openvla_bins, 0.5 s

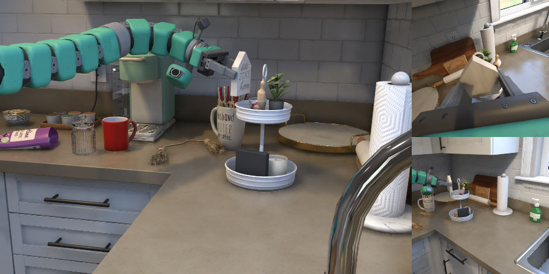R 86 -166 1203, 80 46 -40, -53 21 -82, 73. Camera 424, 1 -97 -26

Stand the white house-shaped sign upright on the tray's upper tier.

136 132 124 128 128 128 146
